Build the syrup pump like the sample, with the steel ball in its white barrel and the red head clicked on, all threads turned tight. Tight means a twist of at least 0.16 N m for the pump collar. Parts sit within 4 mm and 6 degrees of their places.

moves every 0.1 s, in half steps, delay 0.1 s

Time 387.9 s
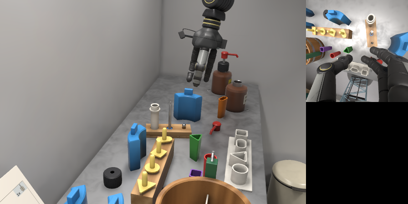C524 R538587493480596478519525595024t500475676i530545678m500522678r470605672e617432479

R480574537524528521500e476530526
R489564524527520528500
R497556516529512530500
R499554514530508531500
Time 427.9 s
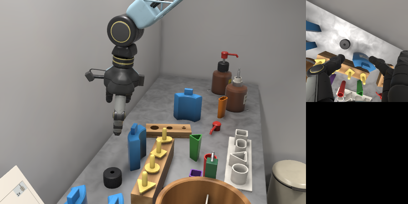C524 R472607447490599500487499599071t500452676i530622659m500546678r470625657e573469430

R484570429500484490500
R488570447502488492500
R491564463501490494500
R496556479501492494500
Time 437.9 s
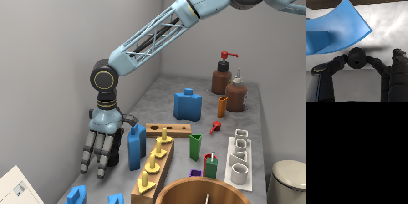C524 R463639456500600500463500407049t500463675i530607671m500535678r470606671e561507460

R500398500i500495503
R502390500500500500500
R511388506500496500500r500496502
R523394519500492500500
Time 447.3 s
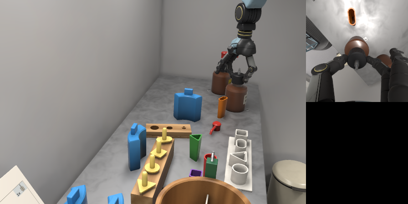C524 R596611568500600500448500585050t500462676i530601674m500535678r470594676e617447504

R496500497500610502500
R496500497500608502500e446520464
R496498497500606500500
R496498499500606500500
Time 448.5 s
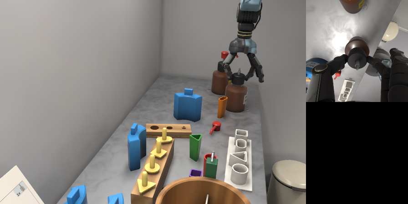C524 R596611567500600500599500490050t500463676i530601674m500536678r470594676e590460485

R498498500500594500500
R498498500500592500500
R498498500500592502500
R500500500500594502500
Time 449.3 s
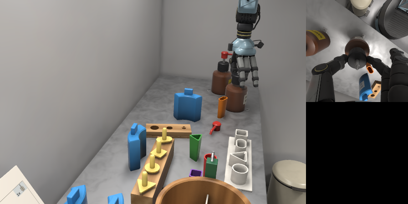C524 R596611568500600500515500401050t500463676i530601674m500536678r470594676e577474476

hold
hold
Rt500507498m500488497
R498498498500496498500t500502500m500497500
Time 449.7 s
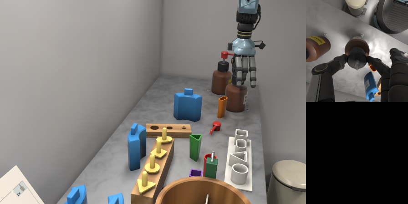C524 R596611568500600500509500400050t500463676i530601674m500536678r470594676e576475476

R498498498500494498500t500499500m500501500
R498498500502486500500
R500500500500458500500m500501500e509488506
R502500498500428500500t500499500m500501500
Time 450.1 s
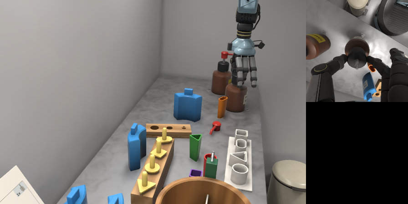C524 R596611568500600500516500401053t500461677i530601674m500538678r470594676e576474475

R500500498500410500500t500496500i500502499m500504500r500502499
R500498500500408500500t500495500e525470517
R502500500500408498500i500503498r500504498
R500500500500406498500t500498500i500512492m500501500r500516492
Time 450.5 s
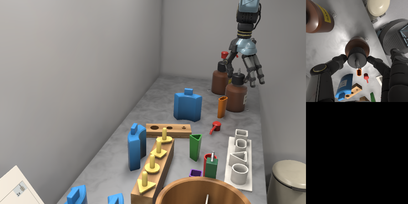C524 R596611567500600500571500429060t500458676i530603673m500541678r470596675e581469479

R502498500500404500500i500516489r500520489
R502498500500404500500t500501500i500516488r500516490
R500500500500406500500i500511491r500514489e532472523
R498500500500406500500i500507494r500510492
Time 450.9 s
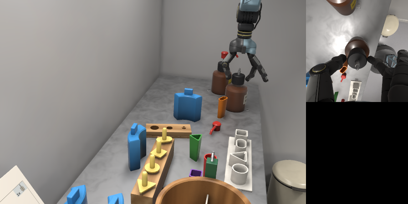C524 R596611567500600500598500481061t500456676i530617664m500541678r470613666e587462483

R500500500500402500500i500505496r500508494
R502498500500400500500r500504497
R500500498500400498500
R500500498500398498500r500501499
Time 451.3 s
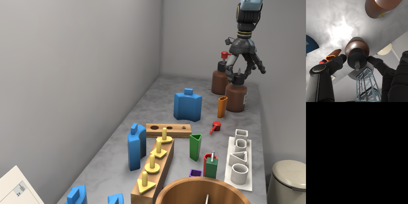C524 R596611568500600500583500556061t500457677i530625657m500541678r470624658e595457489

R500500500500396500500
R502498502500396500500
R502498500500396500500e541480529
R500500498500394500500
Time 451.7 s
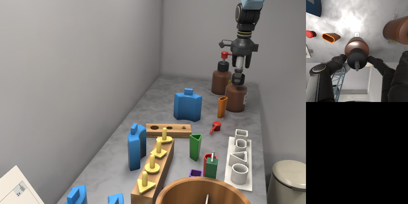C524 R596611568500600500523500597061t500457677i530625657m500541678r470625657e604451495

R500500498500392500500
R502500502500388500500
R502498500500386498500
R500500498500386498500
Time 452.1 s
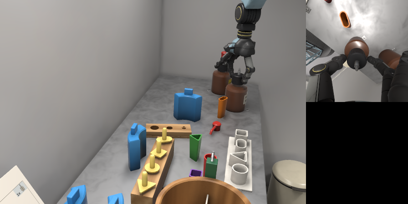C524 R596611568500600500448500585061t500457677i530625657m500541678r470625657e613448501

R500500498500386500500
R500500500498386500500
R502500500498386500500
R500500500500386498500
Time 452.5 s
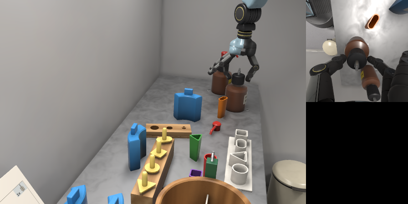C524 R596611567500600500402500520061t500457677i530625657m500541678r470625657e624446508

R500500500500386500500
R500500500500386500500
R500500500500388500500
R500500500500388500500e543504527
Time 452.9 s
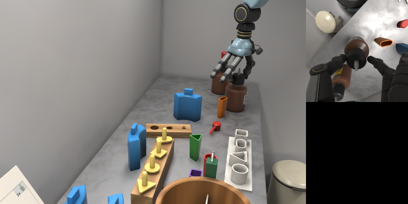C524 R596611567500600500413500451061t500457677i530625657m500541678r470625657e634445515

R500500498500386500500
R502502500500386500500
R502500500500406500500
R500500500500450500500
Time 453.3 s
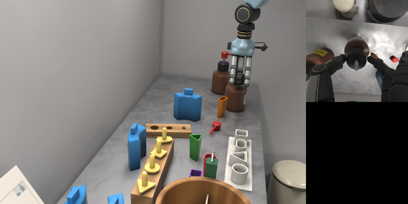C524 R596611567500600500485500401061t500457677i530625657m500541678r470625657e643446521

hold
R498500500500500500500
hold
hold
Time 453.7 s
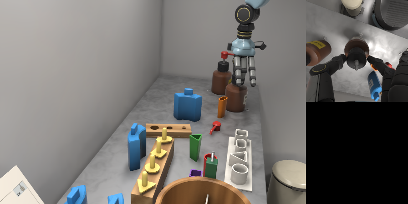C524 R596611567500600500499500400061t500457677i530625657m500541678r470625657e646447523

Rt500504500m500496500
R500500498500502500500t500506500m500494500
R500500498500504500500t500506499
R500500500500504500500t500502499m500494499
R500498500500506500500t500502499m500498499
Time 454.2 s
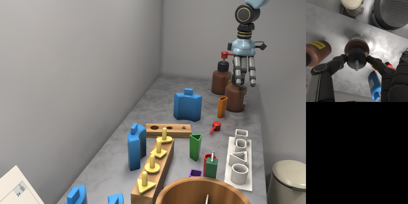C524 R596611568500600500497500400053t500460677i530625657m500537678r470625657e646447523

R500498500500516500500t500506498i500499501m500492498r500497503
R500498500500552500500t500511498i500495505m500486497r500493506
R500500498500590500500t500513498i500491508m500482496
R500498498500612500500t500512498i500491507m500483496r500492506
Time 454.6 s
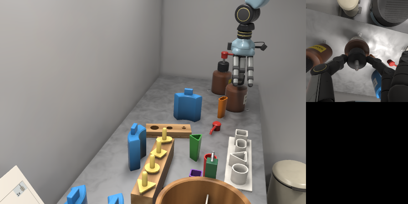C524 R596611568500600500481500402051t500461676i530623658m500536678r470623659e644447522

R500498498500616500500i500492506r500492506
R500500500500614500500i500492506r500492506
R500498498500614500500i500492505r500492505
R500498498500614500500i500492505r500492505
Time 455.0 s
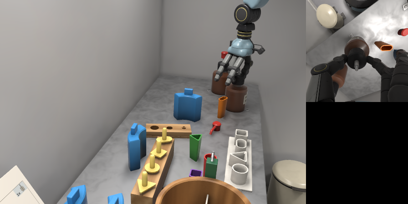C524 R596611568500600500416500445050t500462676i530613667m500535678r470613666e634445515

R500498498500614502500r500492505
R500498498500614502500i500493504r500492505e446504464
R500498498500614500500i500493504r500492505
R498498498500614500500
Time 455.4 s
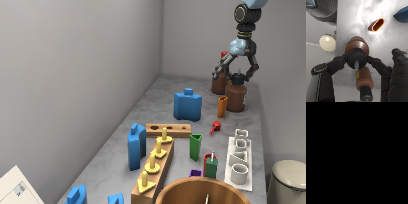C524 R596611568499600500403500523050t500462676i530605672m500535678r470604672e625446509

R498498498500614500500
R498498498500614500500
R498498498500614500500
R498498498500612500500
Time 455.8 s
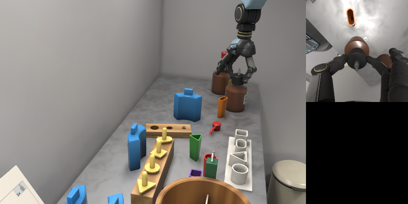C524 R596611568500600500450500587050t500462676i530599675m500535678r470598675e614448502

R498498498500610502500
R498498500502606500500
R498498500500604500500
R498498500500604500500
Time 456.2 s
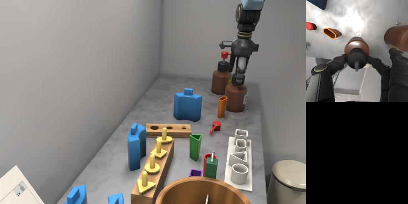C524 R596612568500600500527500596050t500462676i530599675m500536678r470598675e604452496

R498498500500604502500
R498498500500602500500
R498498500500602500500
R498498500500600500500e454532466
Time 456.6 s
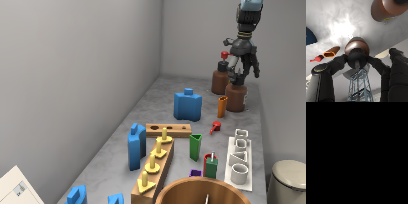C524 R596612567500600500585500553050t500463676i530599675m500536678r470598676e596457490

R498498500500598500500
R498498500500594500500
R498498500500594500500
R498498500500594502500
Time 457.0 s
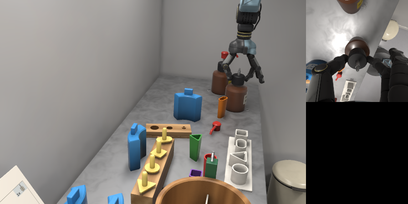C524 R596612568500600500600500494050t500463676i530599675m500536678r470598676e587463484

R498498498500594502500i500499500m500481495r500501499
R498498498500594500500e468532475
R498498498500592500500i500498500r500500499
R498498498500592500500i500497501r500498501
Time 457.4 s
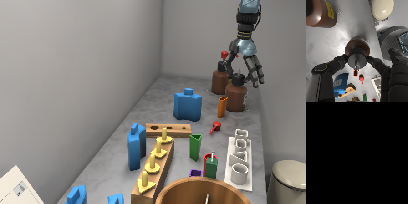C524 R596612568500600500569500428050t500463676i530598675m500536678r470598675e581469479

R498498498500592502500e474532478
R498498498500574502500i500498501r500497501
R498498498500540500500
hold
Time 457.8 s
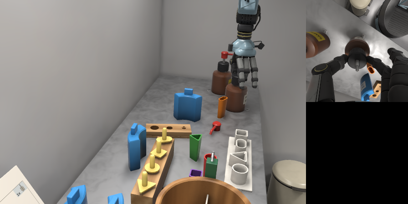C524 R596612568500600500514500401050t500463676i530596676m500536678r470596676e576476475

hold
hold
R500500500500500500500
hold
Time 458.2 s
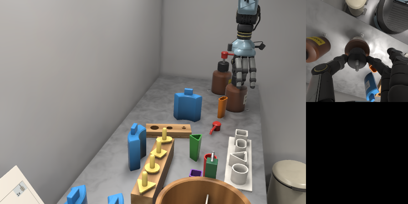C524 R596612568500600500508500400050t500462676i530595676m500536678r470595676e575476475

hold
hold
R498498498500496500500t500507498m500488497
R496498497500494500500t500502500m500497500
R496498497500492500500t500499500m500501500
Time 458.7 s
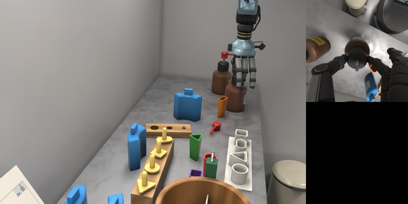C524 R596612568500600500509500400050t500462676i530595676m500536678r470595676e575476475

R498498498500484500500
R500498498500456500500t500499500m500501500
R502500500500428500500m500501500
R502500500500412498500t500497500m500504500e521474517
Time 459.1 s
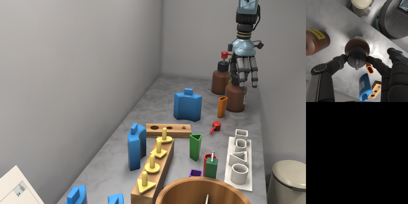C524 R596612567500600500529501404054t500460676i530595676m500538679r470595676e576475475

R502500500500408498500
R500500498500406498500t500497500m500503500
R502500500500406500500i500510495m500501500r500510495
R502500500500406500500i500517491r500519489e528472522
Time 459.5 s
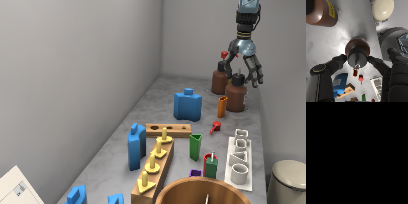C524 R596612567500600500576500435059t500458676i530595676m500541679r470595676e581468479

R500500500500406498500i500520488r500520488
R500498498500404498500i500516489r500519487
R500498498500402500500i500514490r500513491
R502498500500402500500i500510492m500499500r500508494
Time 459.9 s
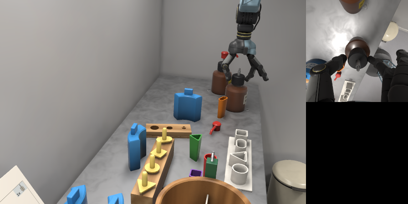C524 R596612567500600500600500506060t500457676i530616664m500541678r470618662e587462484

R500500500500402500500r500504497
R498500500500402498500r500501499
R500500500500400498500r500502498
R502500500500398500500i500501499
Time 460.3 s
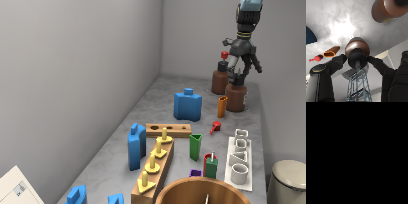C524 R596612568500600501572499569060t500457676i530624657m500540679r470623659e596456490

R502500500498394500500e543478531
R502498500498394500500r500503497
R498500500500394498500
R500498500500392500500
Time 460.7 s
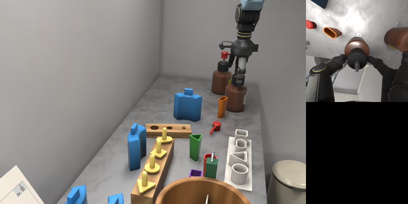C524 R596612567500600500505500600059t500457676i530625657m500540679r470622659e605452496

R502500498500390500500
R500500500500388500500
R500500500500388500500
R500500498500388500500
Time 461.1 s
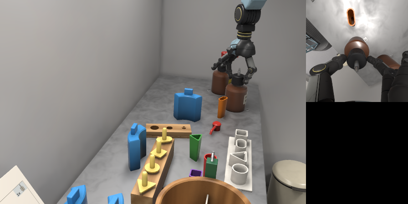C524 R596612567500600500433500574059t500457676i530625657m500540679r470622659e615448503

R502498500500390500500
R500498500500388498500
R500500500500388498500
R500502500500388500500e543500529
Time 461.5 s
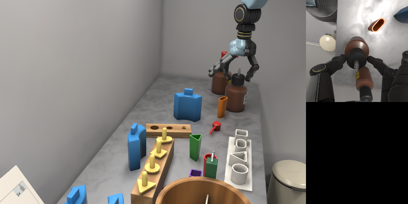C524 R596612567500600500400500503059t500457676i530625657m500540679r470622659e625446509

R502500500498390500500
R500500498500390500500
R500500500500388500500
R502500500500388500500
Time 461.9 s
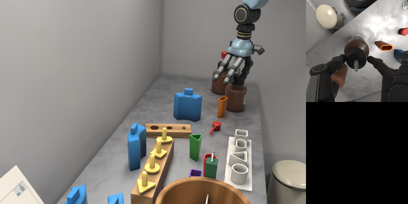C524 R596612567500600500428500431059t500457676i530625657m500540679r470622659e634446515

R500500500500388498500
R500502498500388500500
R500500498500390500500
R502500500500422500500
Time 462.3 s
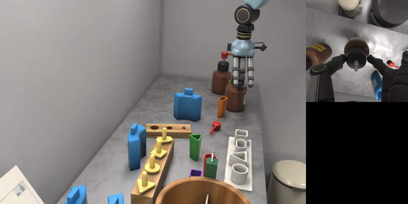C524 R596612567500600500500500400059t500457676i530625657m500540679r470622659e644447522

R500500500500464500500
hold
hold
hold
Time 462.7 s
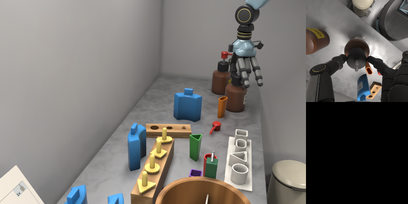C524 R596612567500600500526500403059t500457676i530625657m500540679r470622659e649448525

hold
Rt500503500m500497500r500503497
R500500500500502500500t500506500m500494500
hold
R498498500500504500500t500506499m500494499r500503497
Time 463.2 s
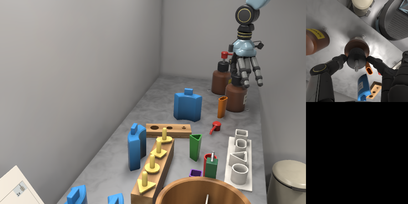C524 R596612567500600500525500403056t500459676i530625657m500538679r470622660e649448525

R500498498500506500500t500503499m500496499
R500500498500516500500t500507498i500496504m500490497r500501499
R500500500500552500500t500511497i500493506m500484496r500497503
R500498500500590500500t500512497i500493506m500483495r500493505
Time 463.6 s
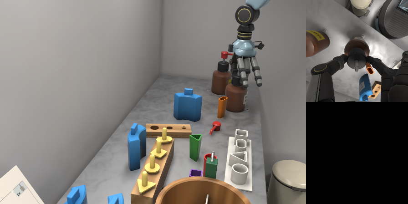C524 R596612567500600500519500402051t500461676i530624657m500536678r470621660e648448525

R498498500500610500500i500492506m500483496r500492506
R500498500500614500500i500492506r500492506
R500498500500614500500i500492506r500492505e446492464
R500498500500614500500i500492505r500492505
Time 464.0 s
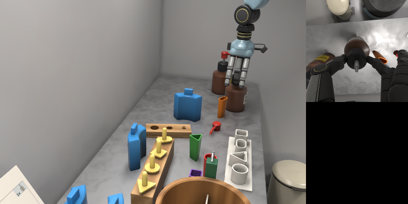C524 R596612568500600500451500413050t500462676i530615665m500535678r470613667e640446519

R500498498500614500500i500492505
R500498498500612500500i500492505r500493504
R500498498500612500500i500492505
R500498498500612500500i500493504r500495503
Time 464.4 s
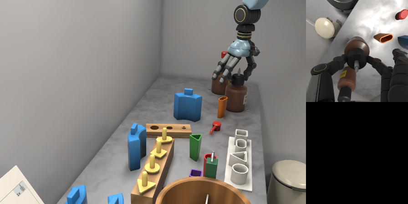C524 R596612568500600500403500475050t500462676i530606671m500535678r470605672e629446513

R500496498500614500500r500496502
R498496498500614500500
R498498498502614500500e444508462
R498498498502612500500i500498501r500498500
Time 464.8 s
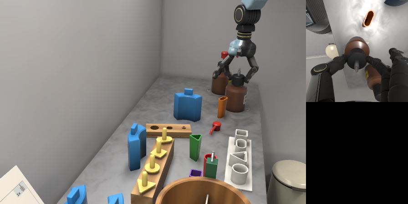C524 R596612568500600499415500553050t500462676i530599675m500535678r470599675e620447507

R498496498500612500500
R498498498500612502500r500498501
R498498498500612502500
R498496498500610500500e447522461
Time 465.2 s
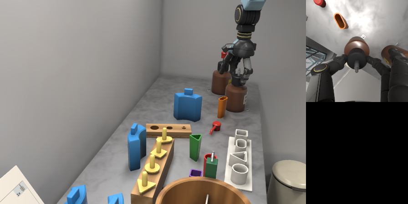C524 R596613568500600500479500598050t500462676i530598675m500535678r470597675e610450500

R496498497500606500500
R496496497500604500500
R498496500500602500500
R498498500500602500500
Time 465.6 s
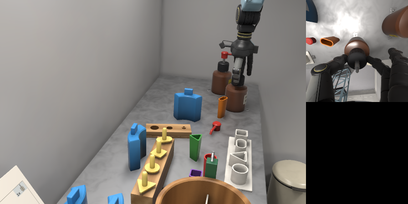C524 R596613567500600500545500589050t500462676i530598676m500536678r470596676e600454493

R498496500500602500500
R498496500500600502500
R498498500500598502500e459530469
R498496500500596500500
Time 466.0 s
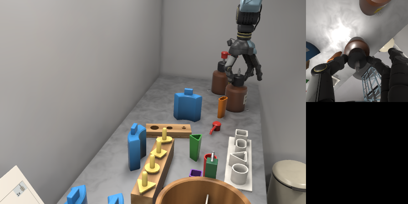C524 R596613567500600500596500528050t500463676i530598676m500536678r470596676e591460487

R498496500500596500500
R498496500500594502500
R498498498500594502500
R498498498500590500500
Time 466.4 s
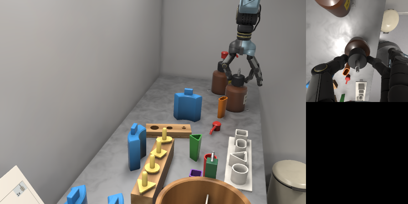C524 R596613568500600500595500469050t500463676i530598676m500537679r470596676e584467482

R498498498500580500500e472530478
R498496498500568500500
R498498498500556502500
R500498500500544500500i500499500m500481495r500499500
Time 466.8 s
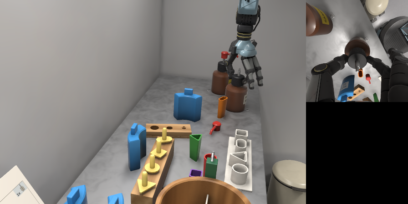C524 R596613568500600500556500417050t500463676i530598676m500536678r470596676e578473478

R504498501500536500500
R502498500500526500500
Ri500498501
hold
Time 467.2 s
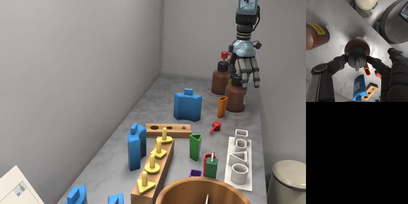C524 R596613567500600500533500406049t500463676i530596676m500536678r470595676e577475476

hold
R502498500500504500500
Rt500493500i500498500m500505500r500506497
Rt500491500i500500499r500507496
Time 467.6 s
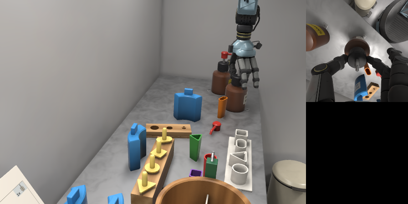C524 R596613567500600500532500405050t500463676i530595677m500536678r470595676e577475476

Rt500491500i500494502m500506500r500507496
Rt500493500i500493503m500506500r500507496
Rt500498500i500493503m500503500r500507496
Rt500501500i500494502r500507496
